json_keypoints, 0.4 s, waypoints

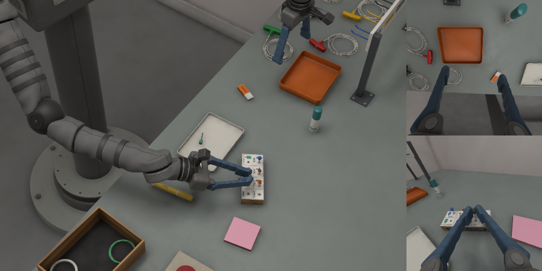R 771 6 71, 60 74 -32, 78 -62 2, 8. L 582 389 161, 0 0 -100, 8 -100 0, 124. Camera 1396 -809 1581, -42 44 -79, 70 72 2
{"right": {"points": [699.3, -82.6, 109.0, 760.0, 14.6, 70.6, 781.6, -2.6, 71.2]}, "left": {"points": [581.7, 388.9, 281.0, 587.4, 317.1, 161.1, 576.2, 460.6, 161.0]}}

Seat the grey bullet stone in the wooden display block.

{"right": {"points": [697.6, -84.5, 101.2, 759.7, 12.9, 66.2, 779.3, -2.6, 66.6]}, "left": {"points": [581.8, 388.9, 281.0, 587.4, 317.1, 161.0, 576.2, 460.7, 161.0]}}
